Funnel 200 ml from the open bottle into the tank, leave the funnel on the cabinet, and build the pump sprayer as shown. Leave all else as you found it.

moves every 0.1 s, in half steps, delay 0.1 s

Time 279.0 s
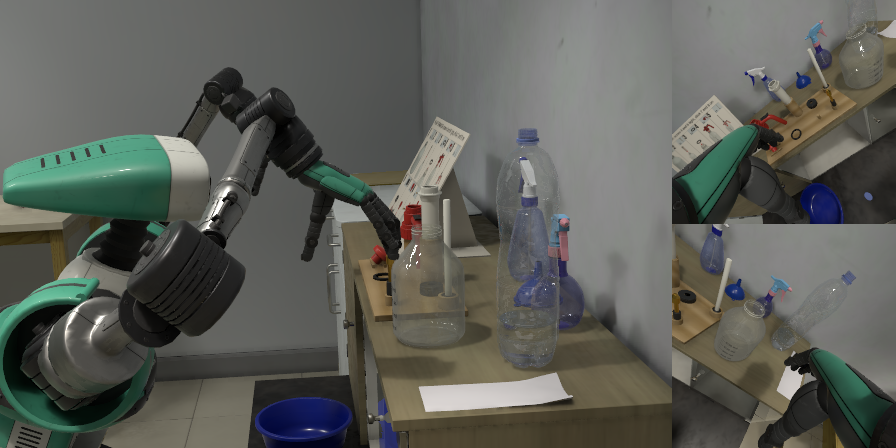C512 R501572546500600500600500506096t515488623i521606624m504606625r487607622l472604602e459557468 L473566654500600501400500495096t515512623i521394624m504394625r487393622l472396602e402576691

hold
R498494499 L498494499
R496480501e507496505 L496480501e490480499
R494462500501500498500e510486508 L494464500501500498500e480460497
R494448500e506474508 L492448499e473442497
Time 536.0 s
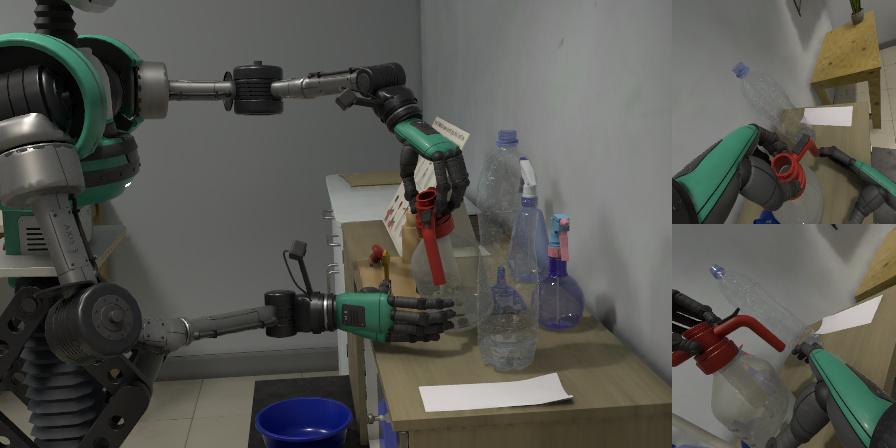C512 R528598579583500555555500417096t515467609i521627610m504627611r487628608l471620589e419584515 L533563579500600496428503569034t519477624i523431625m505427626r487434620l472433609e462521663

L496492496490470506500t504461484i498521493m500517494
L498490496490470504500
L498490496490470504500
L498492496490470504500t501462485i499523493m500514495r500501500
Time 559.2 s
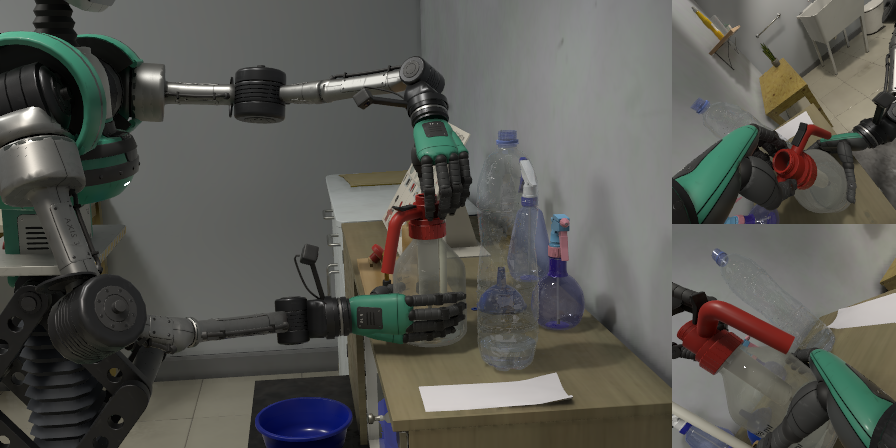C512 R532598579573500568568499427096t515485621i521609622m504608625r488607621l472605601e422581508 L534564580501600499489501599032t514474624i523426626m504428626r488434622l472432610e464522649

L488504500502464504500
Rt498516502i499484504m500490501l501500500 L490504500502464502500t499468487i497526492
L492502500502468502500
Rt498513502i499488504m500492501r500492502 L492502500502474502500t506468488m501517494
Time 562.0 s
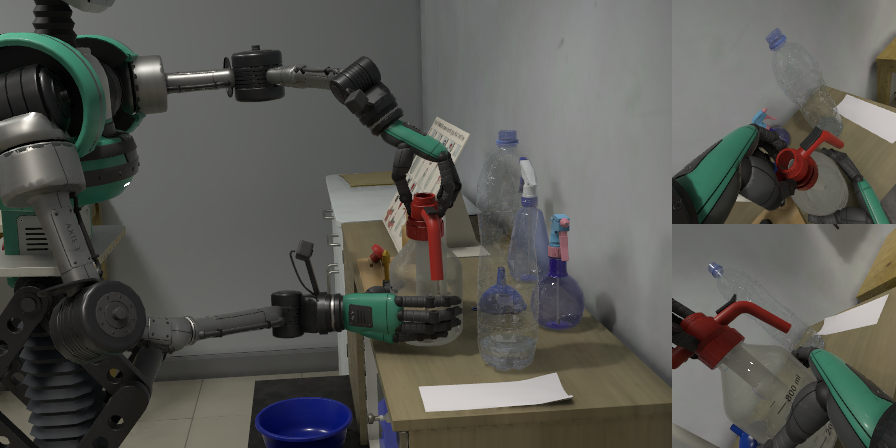C512 R531598578583500555555499417096t517478617i521616618m504616620r488617615l472611597e420584515 L532563579500600499401500516029t514473623i524428625m504431624r488434622l472432610e463513658

Rt498499500i500495503m500495503r500495503 L500508498502478502500
Ri500495503 L500508498
Rt499501500i500499500m500499500r500494503l499498501
Rt500508503i500497501m500500499r500496503 Lt508466486m501508497
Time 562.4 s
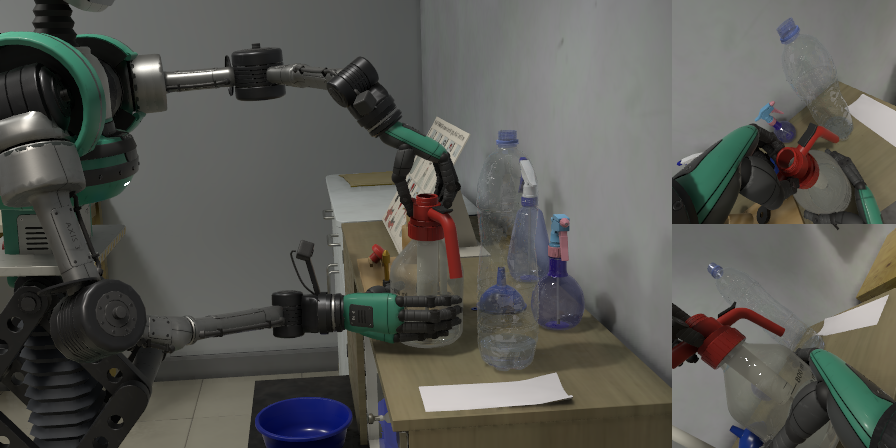C512 R531598578583500555555499417096t515477617i521613620m504612622r488613618l472607600e420583515 L532564579500600499400500504029t518473624i519427625m504433624r488434622l472432610e464513655

hold
hold
Rt500502501i500498501
Lt506466486
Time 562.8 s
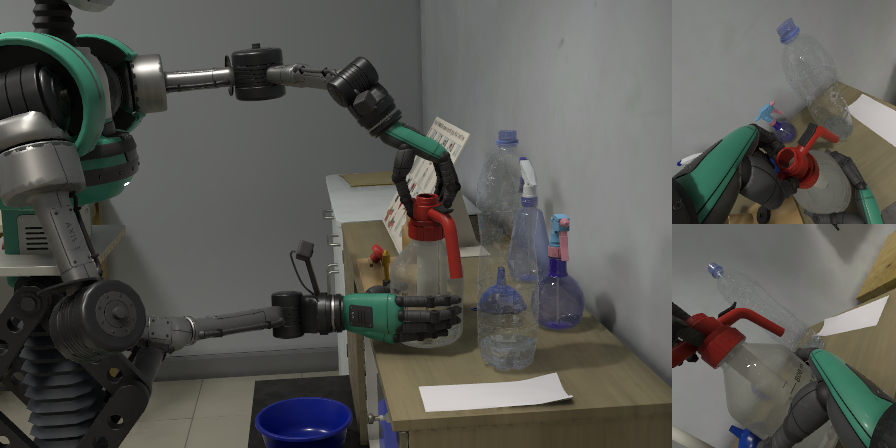C512 R531598577583500555555499417096t516482619i521612620m504612621r488609621l472606601e420583515 L532564579500600499400500504029t519473624i519427625m504432624r488434622l472432610e464513655

L500508500500498500500t506469488i501524492m501507497
L498508506498498500500t505474491i501522494m501506498
L498506512496498502500t505478493i501520495m501505498
L495506516494500502500t504481494i500519495m500504498
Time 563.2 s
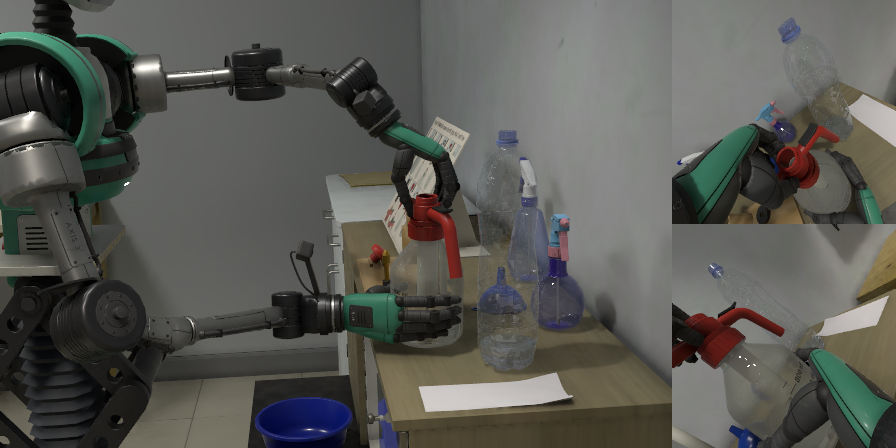C512 R531598578584500555555499416096t515482619i521612620m504612621r488609621l472606601e420583515 L531564580500600498400500503029t519473623i520427625m504432624r488434622l472432610e464513655

Rt502501501 L495504516494500500500t502486497i500514497m500503499
L496504512t500495499i500505499m500501500
Rt504502500i499499500 Lt499500500i499500500m500499500l500499500
Rt504503501 Lt500501499i499499500m500498500r500498500l500498500
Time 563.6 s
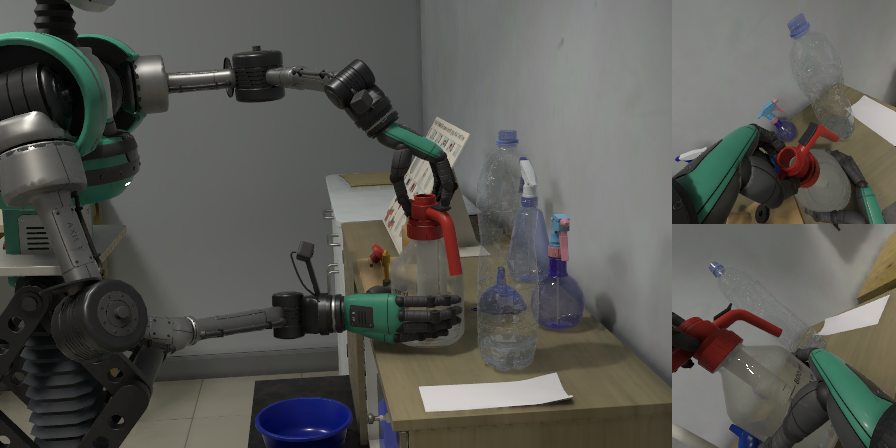C512 R531598578583500555555498417096t514481619i521611621m504612621r488609621l473606601e421583515 L531564582501600495400501503030t519474624i521426625m504432624r488434622l472432610e463514660

Rt500503501i500499500l499500500 Lt500502500i499499500m500498500r500497500l500497500
Lt500503500i500499500m500497500r500496500l500497500
Ri501500500 Lt499507500i500496500m500494500r500493500l500493500
Lt498513500i500490499m500487500r500488500l501489500
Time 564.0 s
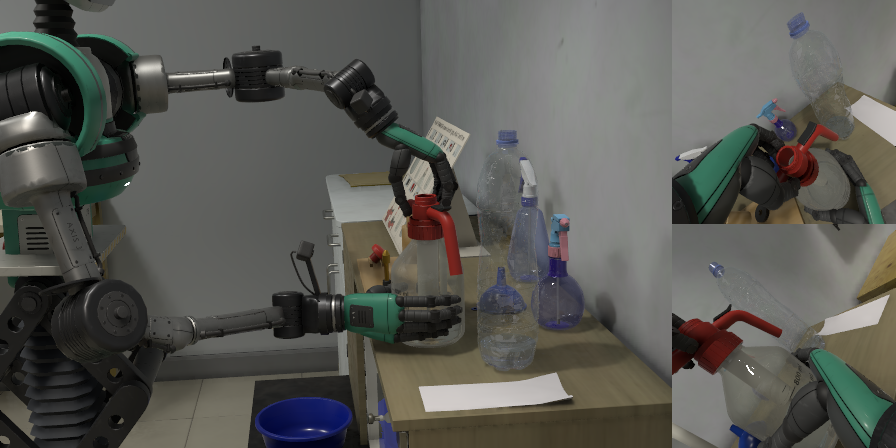C512 R531598578584500555555498417096t515482619i521609621m504612621r488609621l473606601e421583516 L531564582501600495400501503034t519475624i520423626m504430624r487432622l472430610e463514660

Lt497513501i501487500m500488501r500487500l501488500
Li501488499m500492501r500490500
Li501496500l500494499
Lt499501500i500503500
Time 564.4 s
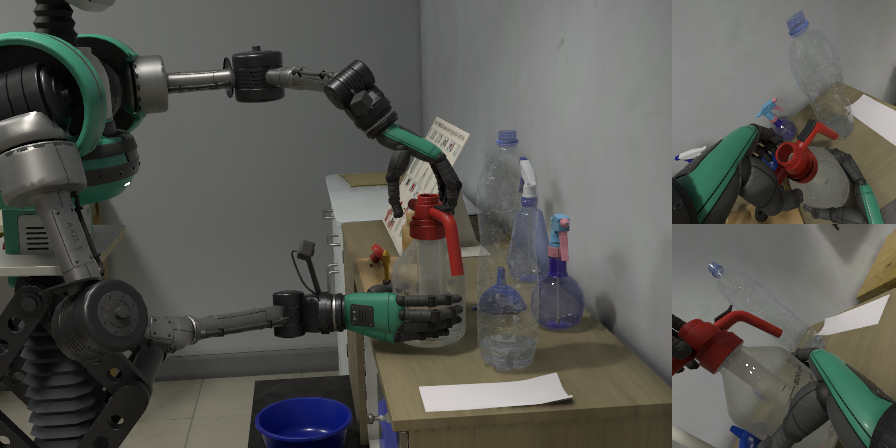C512 R532598578584500555555499416096t515482620i521610621m504612621r488609621l472606601e421583516 L531564582500600495400500503062t516490625i521409625m504417625r487417622l473417610e463514660

L500494500t499500500i500507501l499498500
Rt500503501i500498501m500498501r499498501l500498501 L500478500i500507500
Rt500504501 L500460500i500504500
L500452500
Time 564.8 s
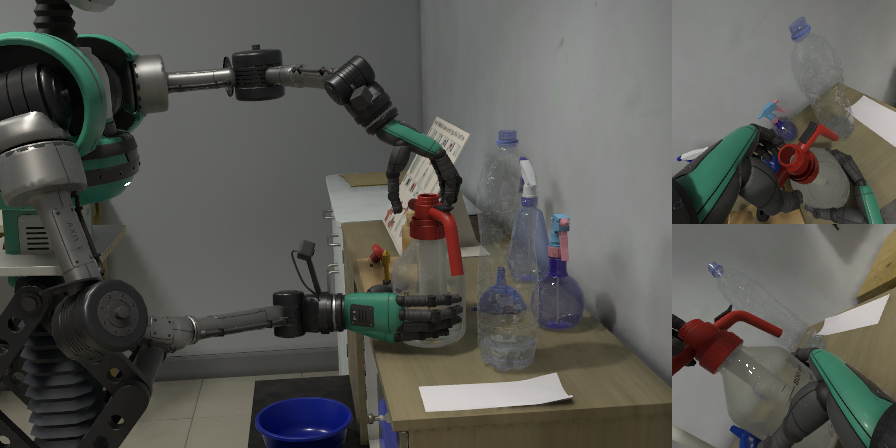C512 R532598578584500555555499416096t515483620i521609621m504611622r488608621l472605602e421583516 L531562582500600495400500503059t515490625i521416625m504416625r487416622l472414609e463513660

Rr500499500 L500454500
Rt499504501 L500472500
Rt499505501i500498501
Rt499506502m500499501
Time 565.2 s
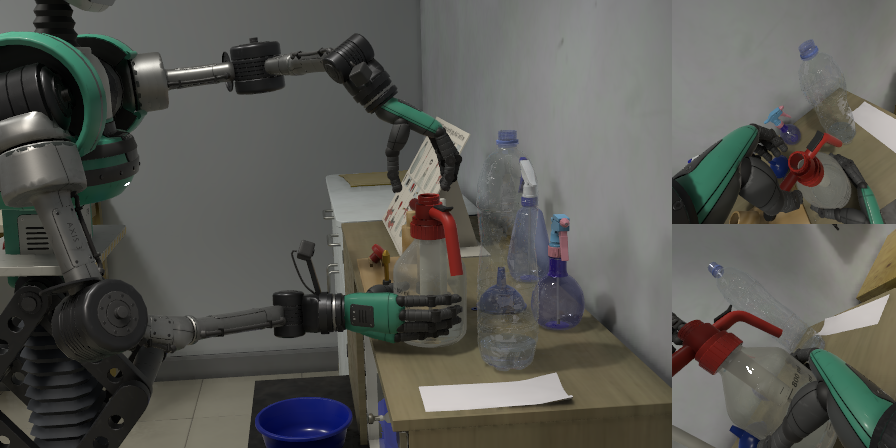C512 R532598578584500555555499416096t515483620i521609622m504610622r487607622l472604602e421583516 L531554582500600495400500503059t515490625i521416625m504416625r487416622l472414609e462510660

Rt499507502i500497501
Rt499508502i500496502m500498501
Rt499509502i500495502r500497501
Rt498509502i500494502
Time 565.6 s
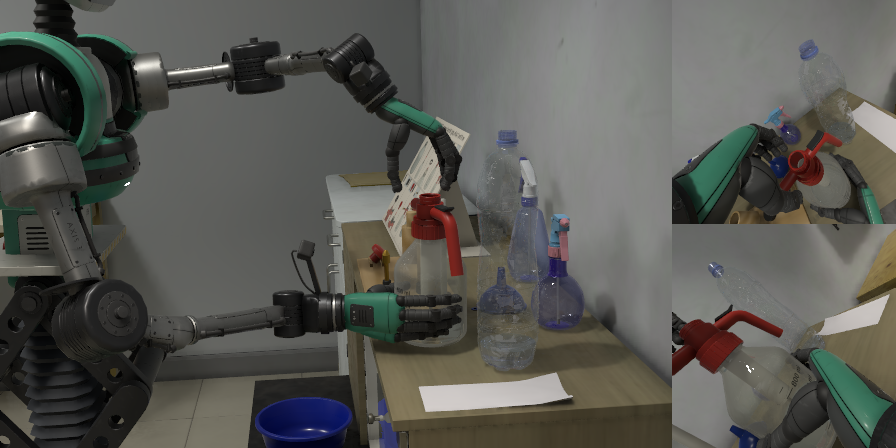C512 R532598578584500555555499416096t516485621i521610622m504609623r487607621l472605602e421583516 L531554582500600495400500503059t515490625i521416625m504416625r487416622l472414609e462510660

Rt498510502i500493502m500499500 Lt500502500i500497501m500499500r500501500
Rt498511502i500492502m500498500 Lt500509500i501490501m500493500r500515495l501505500
Rt497512502r501497501 Lt500517500i502484500m501485501r501536479l504528494
Rt497513502i500491503r501496501 Lt500519499i502485499m502480500r502541455l507547472
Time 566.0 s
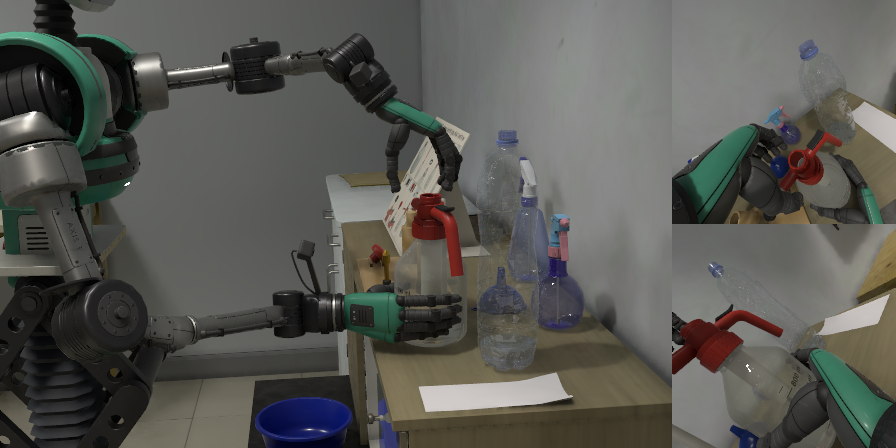C512 R532598578584500555555499416096t517485621i521609622m504608623r487607622l472605602e421583516 L531554582500600495400500503069t515495625i521410626m504413626r487425619l473417610e462510660

Rm500498500 Lt500514498i502490499m502484500r503527451l506540454
Li501493498m501491499r502510469l502519458
Ll500501476
Lr500500498l500499495
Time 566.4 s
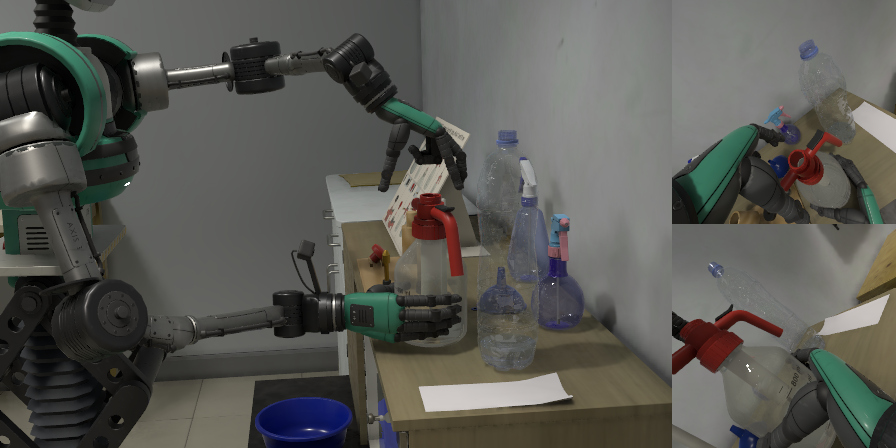C512 R532598578584500555555499416096t516486621i521609622m505608623r488607622l472605602e421583516 L531554582500600495400500503096t515512623i524397625m506394626r490461570l478462564e462510660

Rt496513502 L500498502t500498501i500501500m500502500r500499496l501499497
L504490510500508500500t500492501i500506500m500508500
L509484522500516500500t500488502i500509500m500512500e493492526
L515490539502524500500t500486501m500511500e491496536
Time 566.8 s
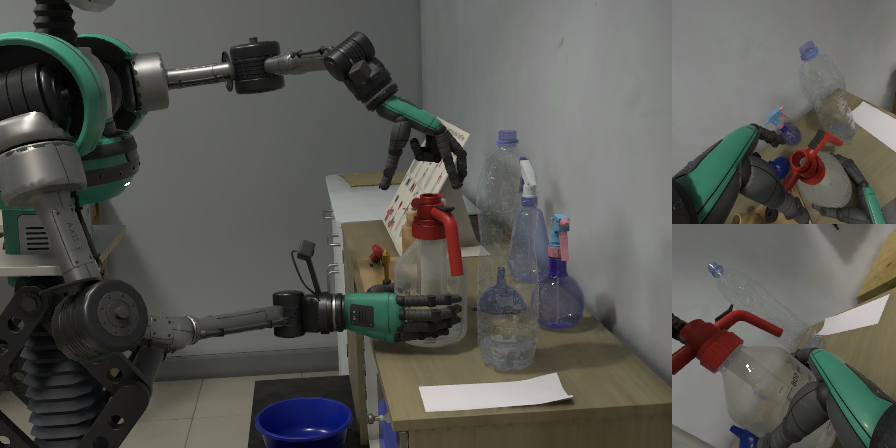C512 R532598578584500555555499416096t516486621i521609622m504608623r488607622l472605602e421583516 L531553583500600495400500507093t515509624i523403627m506399625r490460566l479461560e462510661

L518504547502532500500i500508499m500512500e489510544
L520510551502536498500i500509500m500512500e489516544
Rt495512502r500496501l500498501 L522514553502536498500t500497498i500510500m500512500e487514542
L522510551502536498500t500493499i500511500m500512500
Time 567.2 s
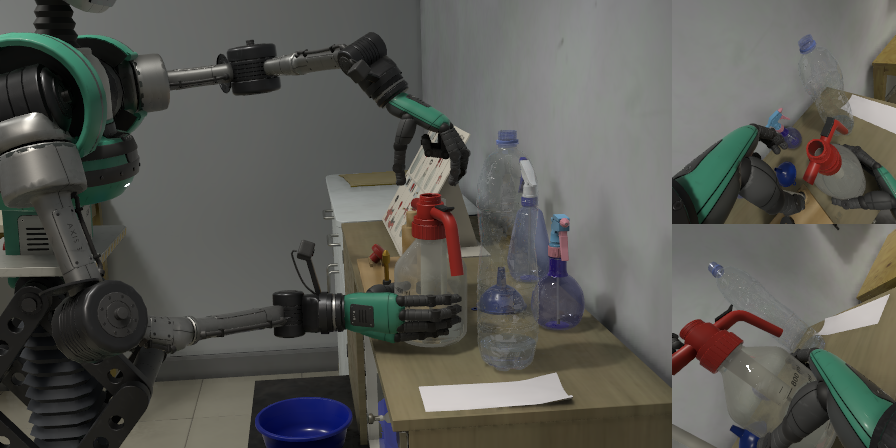C512 R532598578584500555555499416096t516486621i521609622m505608623r488607622l472605602e421584516 L535554593500600497404500529067t515496625i523414626m506414625r490460566l479461559e460511669

L520512551502538500500t500490500i500510500m500512500
L520512551502538500500t500489500i500512500m500512500
L520512551502536498500t500489500i500506500m500505500
L521510545500532498500t500490500i500506500m500505500
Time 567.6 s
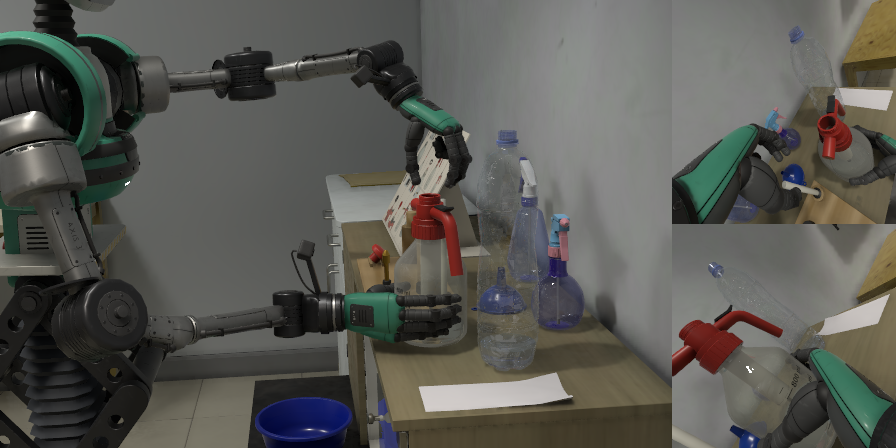C512 R532598578584500555555499416096t515485621i521609622m505608623r487607622l472605602e421583516 L539557604499600499416500553042t515485625i523427626m506428626r490460566l479461559e457514675

L517508539500528498500t500501500m500502500
L509504522t500497499i500506499m500506499r500500499l500500499
L502502508502506500500t500499500i500501500m500501500r499500500l500500501
Lt500495500
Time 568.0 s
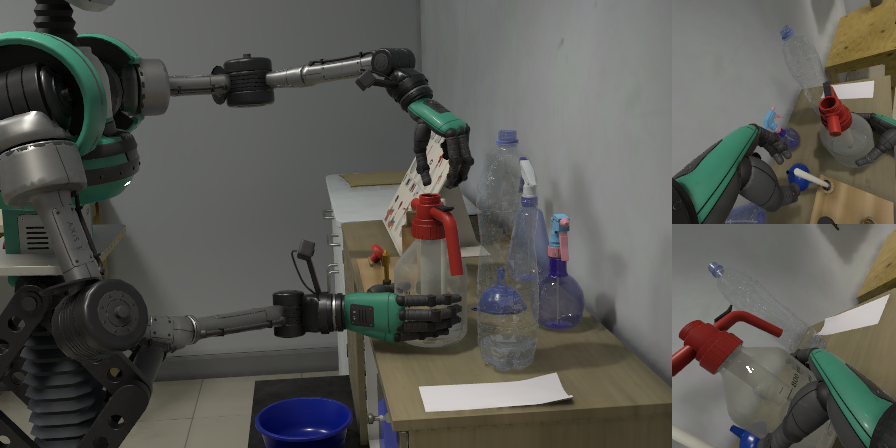C512 R532598578584500555555499416096t515485621i521609622m504608623r487607622l472605602e421583516 L541558610500600499425500566035t515481624i523432626m506432625r490460566l479461559e456517677

L500498500t500496500r500500501l500500501
Lt500496499i500502499m500502499r501500500
Lt500498500i501500500m501500500
L500502500
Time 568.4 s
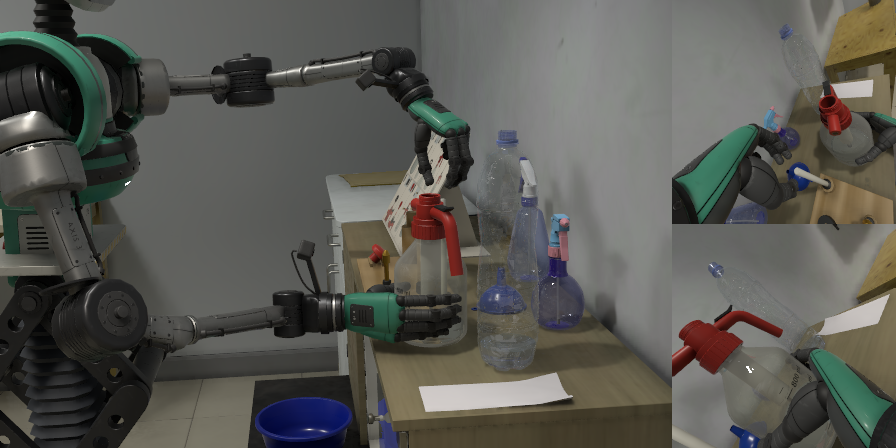C512 R532598578584500555555499416096t515485621i521609622m504608623r487607622l472605602e421583516 L541558611499600500425500566027t515475624i523433625m506433625r490460566l479461560e456517677

L500516498i500499500m500499500
L500532498r499500500
L500538498
L502534498
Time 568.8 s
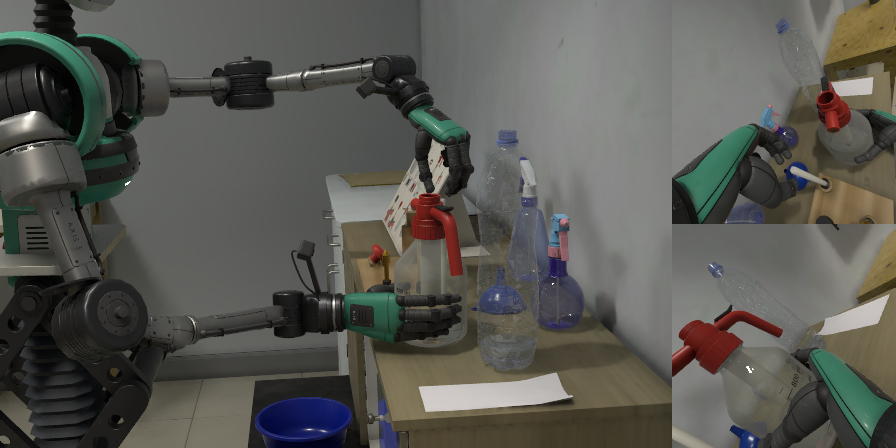C512 R532598578584500555555499416096t515485621i521609622m505608623r487607622l472604602e421583516 L541562610499600500425499566028t515475624i524432625m506432625r490460566l479461560e456519677

L500530500
L500528500
L500518500
Rt497512502m500497501
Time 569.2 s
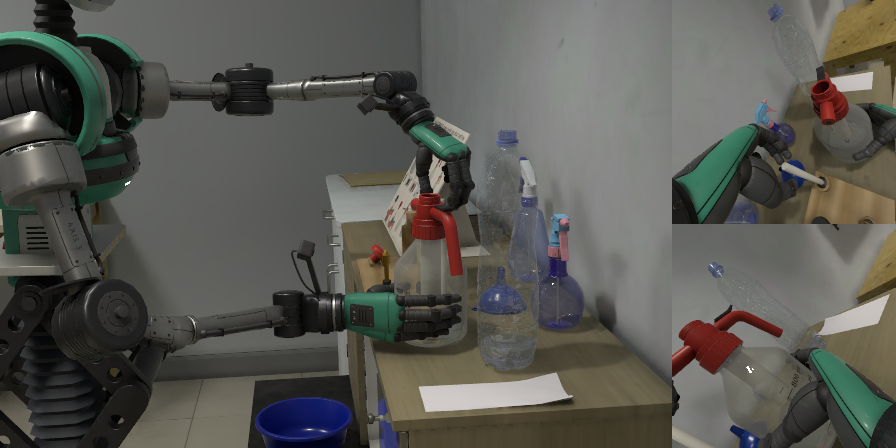C512 R532598578584500555555499416096t515485621i521609622m504608623r487607622l472604602e421583516 L541569610499600500425499566028t515475624i523432625m506432625r490460566l479461560e456522676

L500500500
Lt500497500i500502500m500502500
Lt500495500i500504500m500504500
Rt497511502i500492503 Li500504500
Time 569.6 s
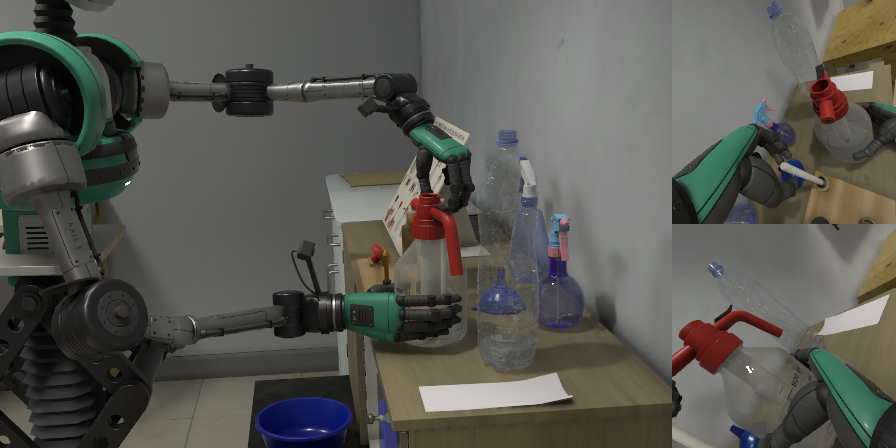C512 R532598578584500555555499416096t515485621i521609622m505608623r487607622l473604602e421583516 L541569610499600500425500566026t516474624i523433625m506433625r490460566l479461560e456522676

Lt499496500i500504500m500504500
Lt499496500i500504500m500504500
Rt497509501i500493502m500498500 Lt500496500i500504500m500504500
Rt497508501 Lt500496500i500505500m500504500
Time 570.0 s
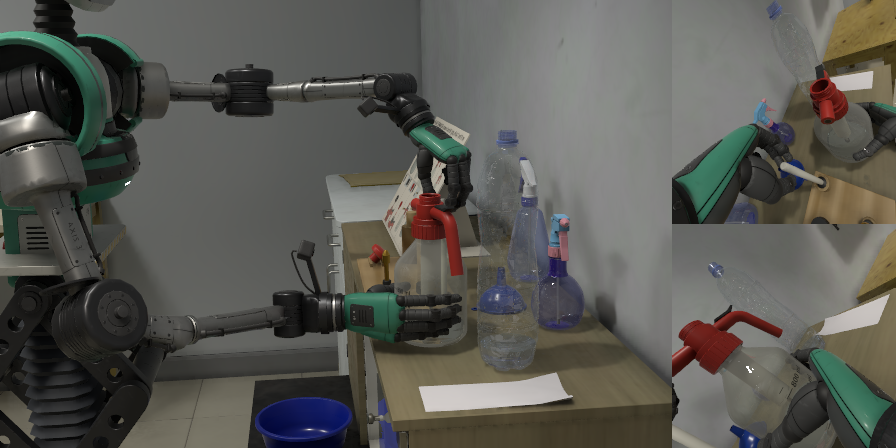C512 R532598578584500555555499416096t515485621i521609622m504608623r487607622l473604602e421583516 L541569610499600500425500566015t515468624i523438625m506438625r490460566l479461560e456522676

Rm500499500 Lt500496500i500505500m500504500
Rt497509501 Lt500496500i500505500m500504500
Rt497511502i500493502m500498501 Lt500496500i500505500m500504500
Ri500492502 Lt500501500i500500499m500505500
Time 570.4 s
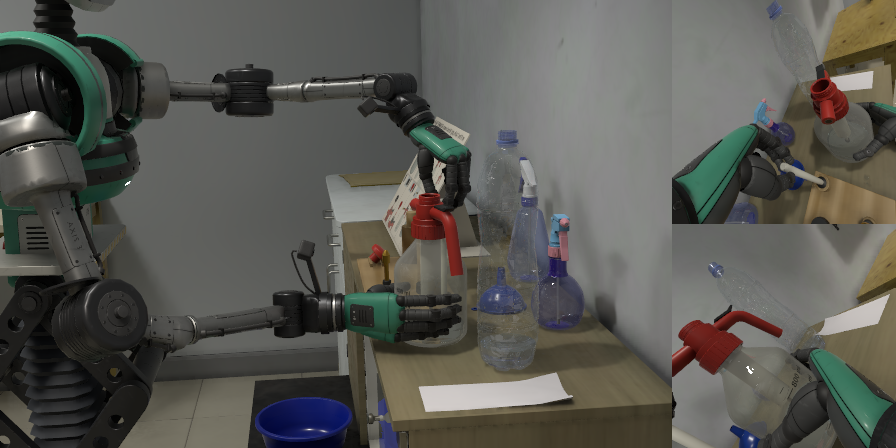C512 R532598578584500555555499416096t515485621i521609622m505608623r487607622l473604602e421583516 L541569610499600500425500566007t515465625i524443626m506443625r490460566l479461560e456522676

Rm500497501r500496501 Li500500499m500505500
Lm500505500
Ri500493502 Lt501488497i499506499m500502499r500500499l500500499
Lt502480494i498509498m500504497r500500497l501500497
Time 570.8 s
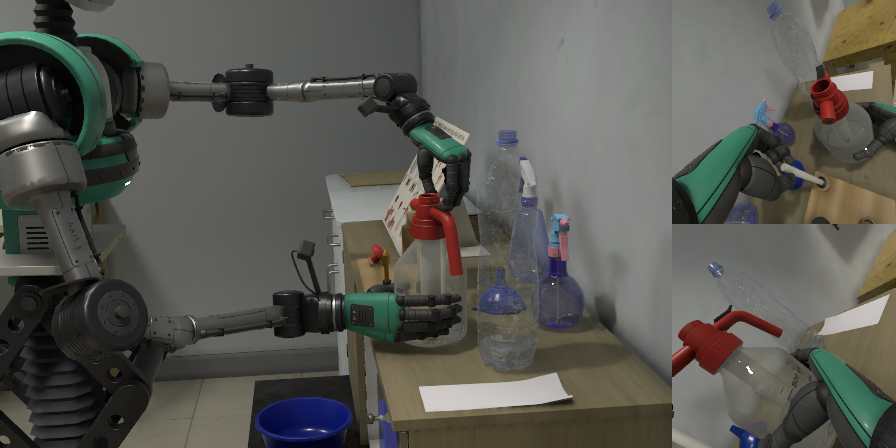C512 R532598578584500555555499416096t515485621i521608622m505608624r487607622l473604602e421583516 L541569610499600500425500566007t515467625i524443625m506447626r490460566l479461560e456522676

Lt501483495
Lt502484494i498511496m499506496r500500497
Lt503483493i497514494m499506496r500500497l501500497
hold
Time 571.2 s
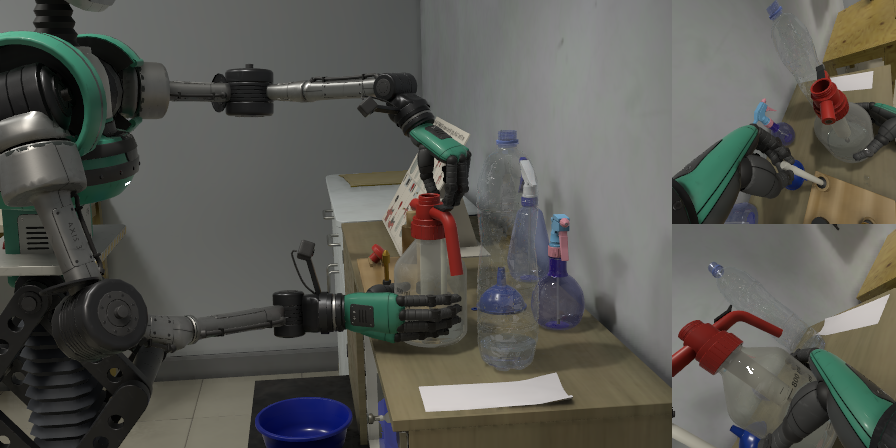C512 R532598578584500555555499416096t515485621i521608622m505608624r487607622l472604602e421583516 L541569610500600500425500566001t514462624i524443626m506449624r490460563l479461557e456522676

Lt504483493i496515494m500503499r500500497
Lt505482493m500501500r500499497l500500498
L500496500
L500478500t505481493i497517494r500499497l500500498e500484502
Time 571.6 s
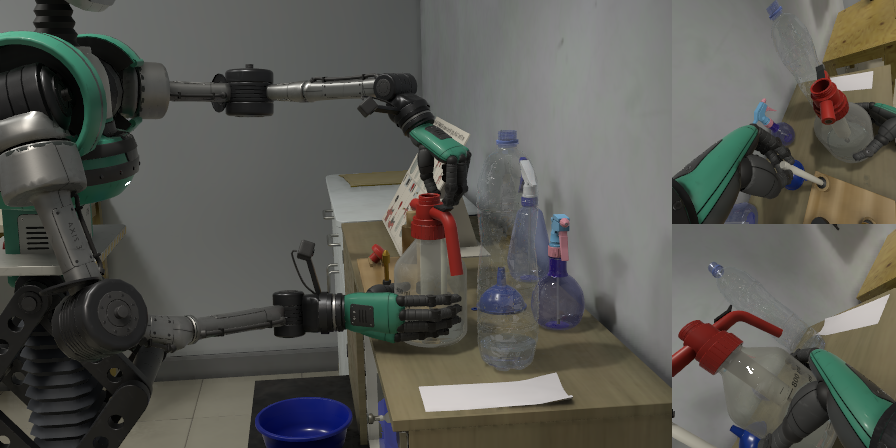C512 R532598578584500555555499416096t515485621i521608622m505608624r487607622l472604602e421583516 L541569610499600500425500566000t513460623i524443626m505452622r490460559l479461554e456522676

Rt499511502 L500458498t505480492i496517493r500499498l500499498
L498442494t505480492i496518493m500502500
L498434488t506479491i495518492m500503499r500499499
L501422474502500498500t507479491r500499499l500499499
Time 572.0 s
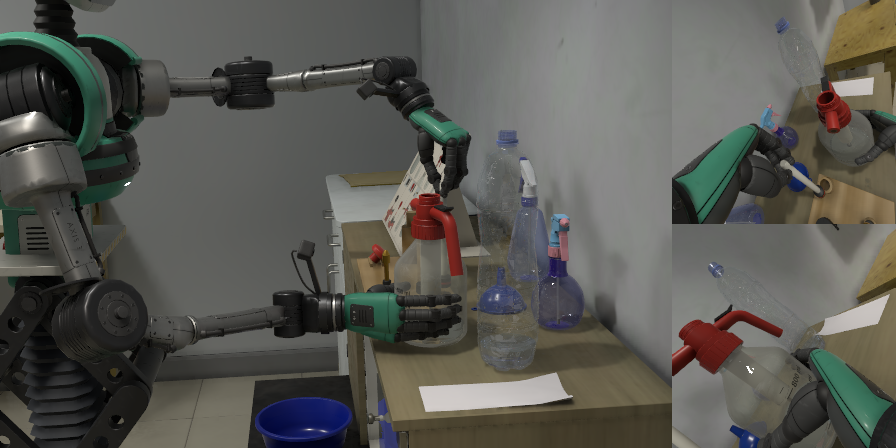C512 R532598578584500555555499416096t515485621i521608622m505608624r487607622l473604602e421583516 L541560610500600500425500566000t513459623i525444626m505452623r490459557l478460552e456519676

L501412460504500498500t505477490i495514494m500506496
L500404454506498498500t504481492i494511496m500506497r499499499l500499499e511446460
L495402456t504483493i494510496m500505497r499499499e514444454
L493400458m500505498r499498499e509446456
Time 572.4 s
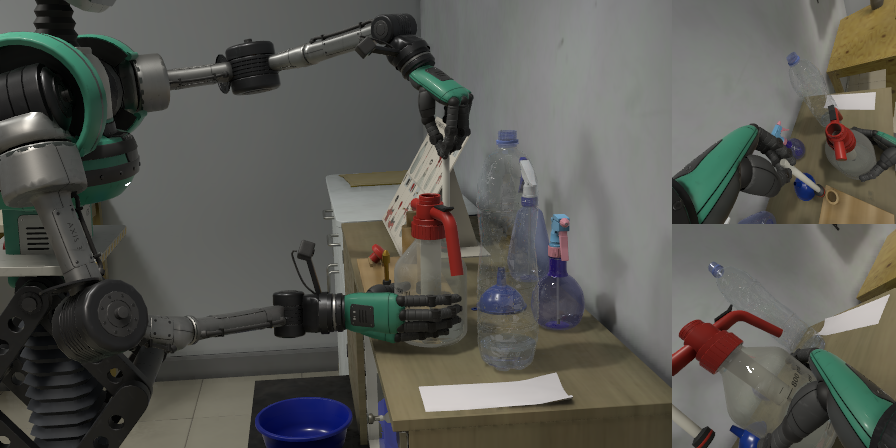C512 R532598578584500555555499416096t516485621i521608622m505608624r487607622l473604602e421583516 L542542602501600503425499566000t513458623i526444626m506451623r490458556l478459551e459510670

L491400458502500500500
Rt497510502r500495501l500498501 L487404458
L482404451500500500500t504483493i495514494
L472422445496502502500
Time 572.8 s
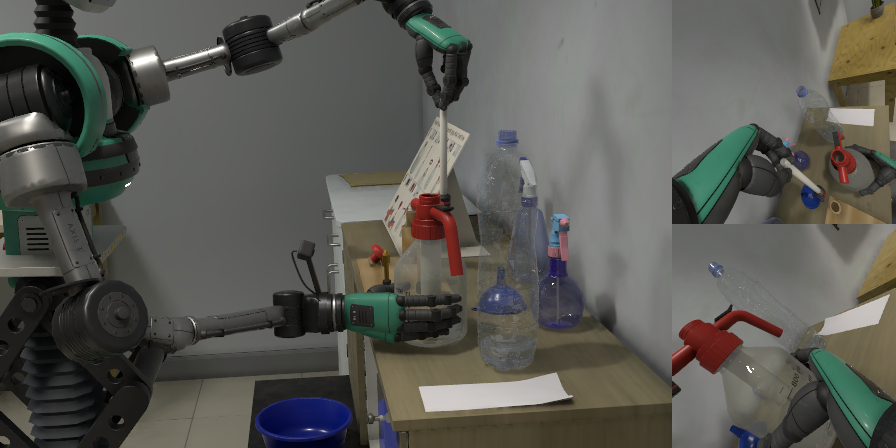C512 R532598578584500555555499416096t516485621i521608622m505608624r487607622l473604602e421584516 L540524594501600504425498566000t513458623i526443627m506452623r489457555l478458551e461500660

L466440439
L468468445496502500500
L475486455496502500500
L487500476t502482492i496516494m499504497
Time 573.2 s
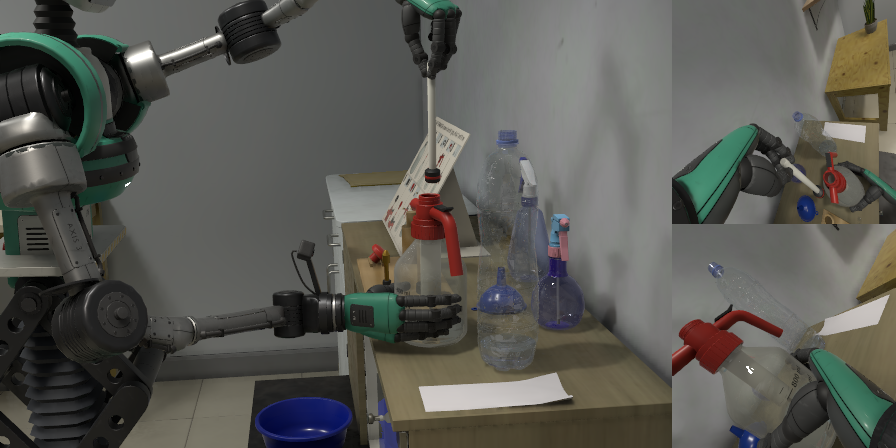C512 R532598578584500555555499416096t516485621i521608622m505608624r487606622l472604602e421584516 L534511581500600501425499566000t515458623i525441627m506452623r489457555l478458551e461494652

hold
L500500500
Lt503481492
Lt503484493i496514495m500504498
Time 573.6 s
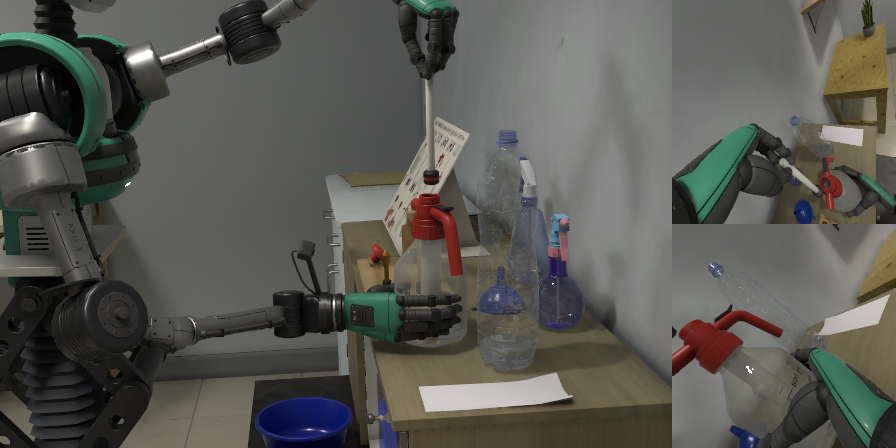C512 R532598578584500555555499416096t516485621i521608622m505608624r487606622l472604602e421584516 L533511579500600500426500567000t514457623i525443626m505452622r489457555l478458551e461494652

hold
hold
L496502502494500500500e497500518
L494504504488500500500
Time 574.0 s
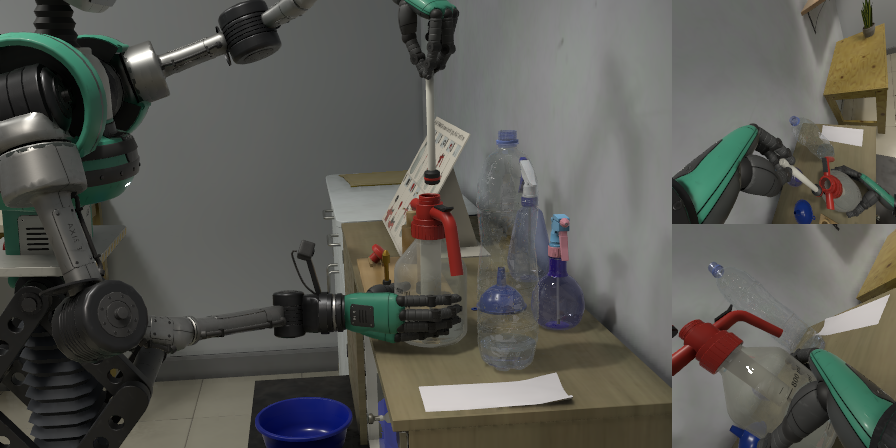C512 R532598578584500555555499416096t516485621i521608622m505608624r487606622l472604602e421584516 L533511579500600500426500567000t514457623i525443626m505452623r489457555l478458551e461494651

L494504508484500499500
L494504508484500501500
L494502506486500502500
L494504504486500502500
